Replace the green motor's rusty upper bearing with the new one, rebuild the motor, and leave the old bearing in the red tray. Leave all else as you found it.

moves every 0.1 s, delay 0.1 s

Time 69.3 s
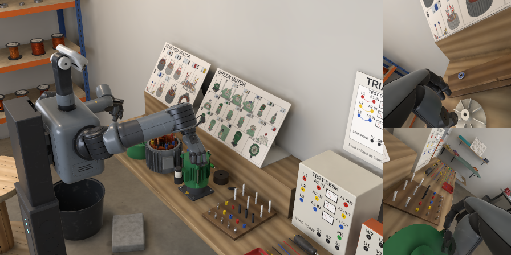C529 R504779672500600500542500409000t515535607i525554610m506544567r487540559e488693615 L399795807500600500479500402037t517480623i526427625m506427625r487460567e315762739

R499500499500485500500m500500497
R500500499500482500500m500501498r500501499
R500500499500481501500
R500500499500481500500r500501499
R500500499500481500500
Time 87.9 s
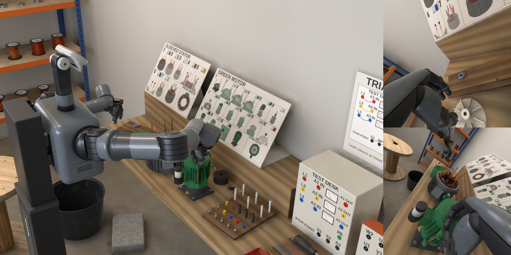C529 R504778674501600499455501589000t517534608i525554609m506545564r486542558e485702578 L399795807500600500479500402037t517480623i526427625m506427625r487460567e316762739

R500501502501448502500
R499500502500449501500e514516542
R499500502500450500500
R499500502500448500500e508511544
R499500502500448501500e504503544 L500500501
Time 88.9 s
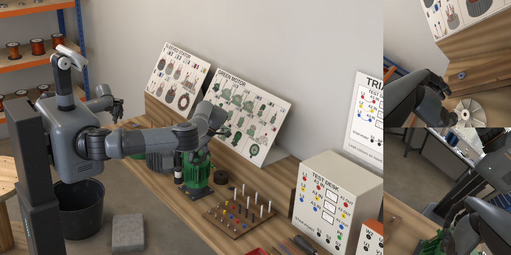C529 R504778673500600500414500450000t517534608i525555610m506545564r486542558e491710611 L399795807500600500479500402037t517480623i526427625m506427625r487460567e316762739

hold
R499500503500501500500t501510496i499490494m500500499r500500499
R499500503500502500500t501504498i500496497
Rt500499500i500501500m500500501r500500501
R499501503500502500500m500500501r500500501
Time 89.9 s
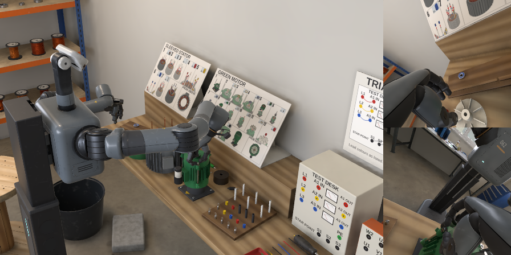C529 R504779674501600500402501480005t517530608i525559610m506545565r487542558e491710606 L399795808500600500479500402037t517480623i526427625m506427625r487460567e315763739

R501499500500552500500t500501500m500499505r500499505e497493461
R501499500500552501500m500500506r500499505
R501500500500551501500i500500499m500500506r500499505e491487459
R501500501500551500500m500500505r500499504
R501500501501550500500m500500504r500499503
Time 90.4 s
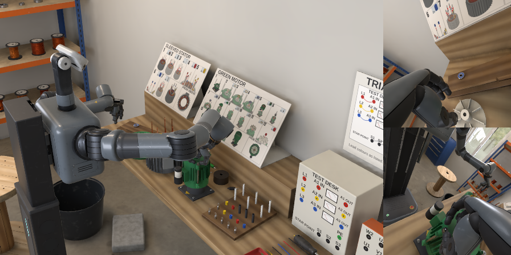C529 R505779674500600499427501568005t517531608i525561609m506544572r487541564e488705586 L399795807500600500479500402037t517480623i526427625m506427625r487460567e316763739

R501500500501548500500e485482468 L499499500
R501500499500546499500r500500501
R501500499500541499500
R500500500501534500500e489484487
R500500500501531500500
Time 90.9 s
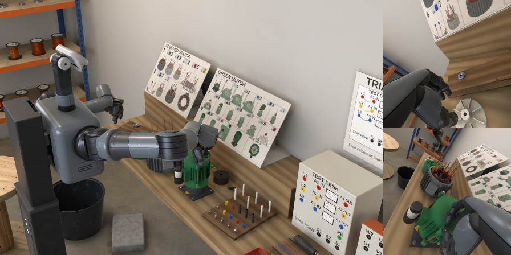C529 R505779674500600499491501600005t517531608i525561609m506544575r487540566e482697575 L399795807500600500479500402037t517480623i526427625m506427625r487460567e316763739

R500499500500530500500
R499500500500530500500
R499500499501530499500t500501500 L499500500
R500500499501531499500e501509498
R500500500500538500500
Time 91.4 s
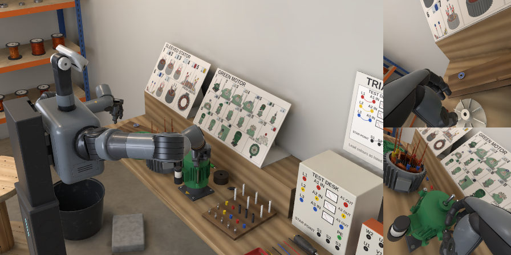C529 R505779673500600500550500587005t517531608i525561609m506544575r487540566e479697570 L399795807500600500479500402037t517480623i526427625m506427625r487460567e315762739

R500500500500546500500
R501501499500550499500e513506523
R501500499500551499500
R500500498499551500500 L501500500
R499500498499551500500e515502545
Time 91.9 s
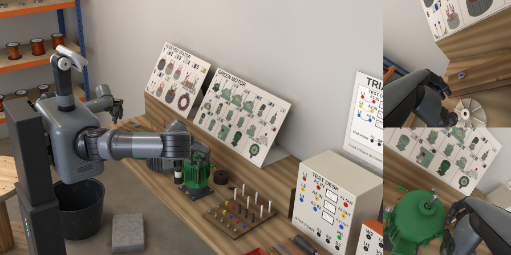C529 R505779673499600501599500515005t517531608i525561609m506544575r487540566e486700582 L399795807500600500479500402037t517480623i526427625m506427625r487460567e315763739

R499500498499552500500
R499500499498550499500t501501499
R498500499498532500500
hold
R499500499499503501500
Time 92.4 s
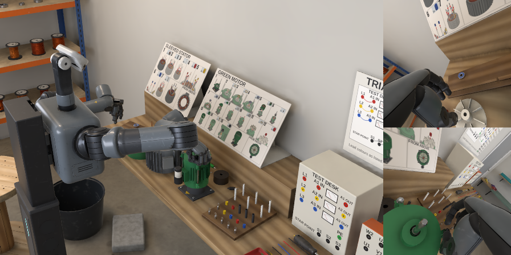C529 R505779673500600500587500451004t518532607i525561609m506544575r487540566e490702599 L399795808500600500479500402037t517480623i526427625m506427625r487460567e315763739

Rt500499500
R500500500500500500500
hold
hold
R500500499500499500500t500502500i500498500
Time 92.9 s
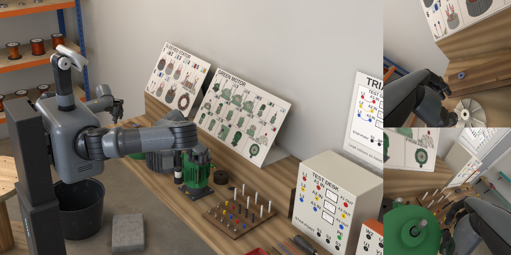C529 R505779672500600500587500450005t518532607i525561609m506544575r487540566e490702599 L399795807500600500479500402037t517480623i526427625m506427625r487460567e316763739

Rt500504500i500495500
R500500500500498500500
Rt500499500i500495500
R501500500500498500500t500498500i500495500
Ri500495500
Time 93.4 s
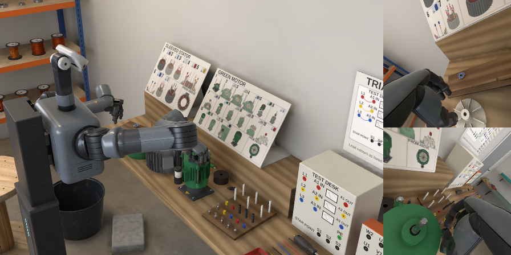C529 R505778672500600500588500453000t518533607i525555609m506544575r487540566e490702598 L399795807500600500479500402037t517480623i526427625m506427625r487460567e316763739

R500500499500499500500i500497500
R499500500500495500500t500505499i500497498m500500499r500500499
R500501501500478500500t501509497i500494495m500500497r500500497e497495484
R501501501500460500500t501512496i499491494
R501501501500451500500t502510496i499491494m500500497r500500497
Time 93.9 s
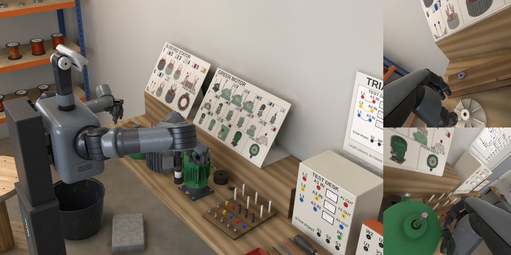C529 R505778673500600500599500483000t517533607i525554609m506544572r487540564e489701591 L399795807500600500479500402037t517480623i526427625m506427625r487460567e316762739

R502501501501450501500t502511496i499490494m500500497r500500497e486496456
R502501501501449501500i499489493m500500497
R502501501500449500500m500500497r500500497 L501500501
R502501501500449500500
R502501501501450500500t503511495m500500497r500501497e488489484
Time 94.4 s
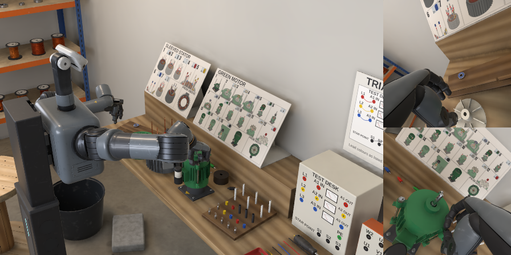C529 R505778673500600499572501569000t516534607i525554609m506544568r487540560e481699572 L399795807500600500479500402037t517480623i526427625m506427625r487460567e316762739

R502501501501458500500
R502501501500466500500
R503501501500470500500m500500497r500501498
R503501501500472500500
R503501501500472500500
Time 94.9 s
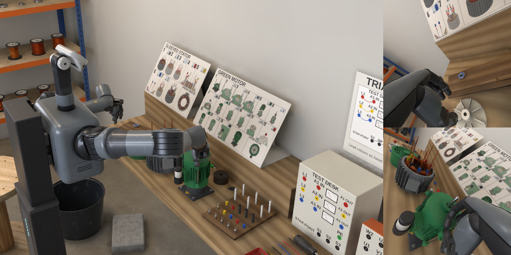C529 R504778674501600500515500599000t517533607i525554609m506544564r487542557e479692573 L399795807500600500479500402037t517480623i526427625m506427625r487460567e316762739

R502501502500472501500e507510507
R502501502500471501500e510523506
R501501502500463501500e513530510
R501500502500455501500
R500500503501450501500 L500501501
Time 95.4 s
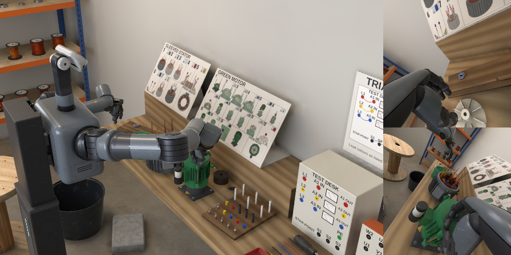C529 R504778674501600499452501588000t517533607i525554609m506544563r487542556e485702578 L399795807500600500479500402037t517480623i526427625m506427625r487460567e316763739

R500500503501449501500
R500500503500449501500e514515543
R500500502500449501500
R500500502500449501500e507508544
R500500502500449501500e504503544
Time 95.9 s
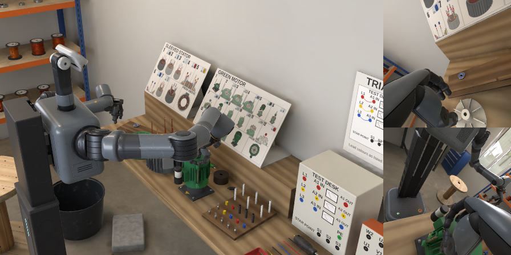C529 R504778673500600500401500513000t518533607i525554610m506544563r487542556e491710598 L399795807500600500479500402037t517480623i526427625m506427625r487460567e316762739

R499500502500449500500
R499500502500452500500e500501533
R499500502500468500500
R499500503499487500500
hold
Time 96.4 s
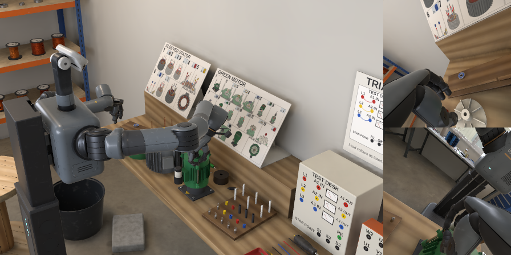C529 R504778673500600500413500450000t518534607i525554610m506544563r487542556e491710610 L399795807500600500479500402037t517480623i526427625m506427625r487460567e316762739

hold
Rt501509496i499491494r500501500
R499500503500501500500t501503499i500497498
R499500503500502500500t500499500i500501500r500499500
Rt500498500i500501500r500499500
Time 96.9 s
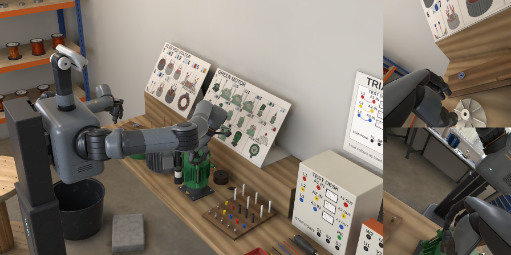C529 R504778673500600500413500451000t518534607i525555610m506544563r486543556e491710611 L399795807500600500479500402037t517480623i526427625m506427625r487460567e315762739

R500500503500502500500t500497500i500502500
R500500501500505500500t500497500i500503500 L501500500
R500500500500522500500t500497500i500503500
R501500500500540500500t500499500i500503500e500497475
R502500500500550500500t500501500i501504499m500499505r500499504
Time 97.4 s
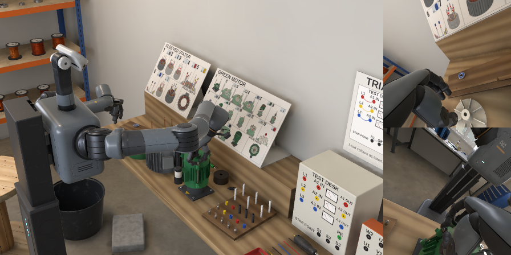C529 R504778674501600500402501480005t518530607i525559610m506544563r487542556e491710606 L399795808500600500480500402037t517480623i526427625m506427625r487460567e315762739

R501500500500551500500m500499507r500498506e497492463 L501499499
R501500500500551500500i500501500m500499507r500499508
R501499501500551500500m500500506
R501499501501552500500m500501505r500500504e489486460 L499500500
R501500500501551500500
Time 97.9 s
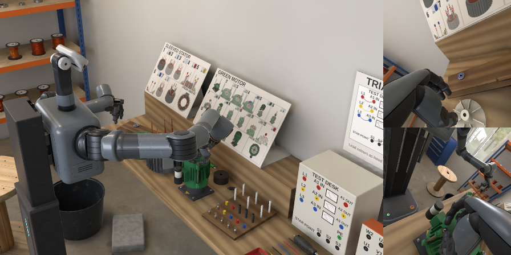C529 R505779674501600499426501568004t518532607i525561609m506543573r487540565e488705586 L400795807500600500479500402037t517480623i526427625m506427625r487460567e316763739

R501500499501549500500 L499500500
R501500499500546500500r500500501
R501500500500541500500e487479483
R501500501501535500500 L499500500
R500499500501532499500
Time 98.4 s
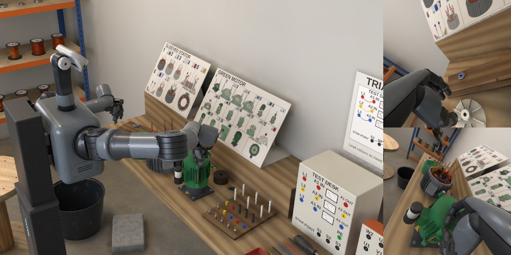C529 R506779674500600499497501600005t518531607i525561609m506544575r487540567e481696574 L399795807500600500479500402037t517480623i526427625m506427625r487460567e316762739

R499500499500531499500t499500501
R499500500500530500500e496500492 L500500500
R500500500501531500500
R500500500501533499500t500501500
R500500499500540500500
